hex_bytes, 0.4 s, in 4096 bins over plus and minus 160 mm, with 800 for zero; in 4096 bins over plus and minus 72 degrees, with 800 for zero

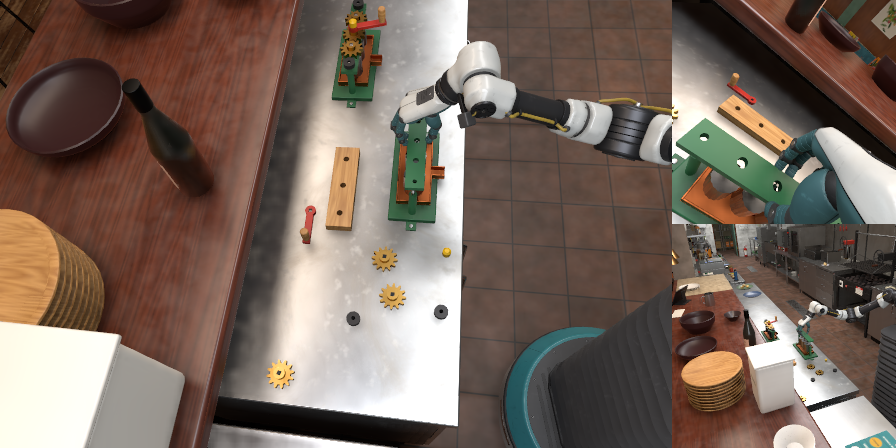R 76 922 657, 0 100 -2, -100 0 10, 34, tips 15 21 125, 23 70 126, 5 70 125, -10 43 56, -22 42 51. Base. Camera 1078, -10 89 44, 99 11 0

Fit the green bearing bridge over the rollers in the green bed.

80180888A7F5802815CD37F47F480C800800800800800800800800800800800800800800800
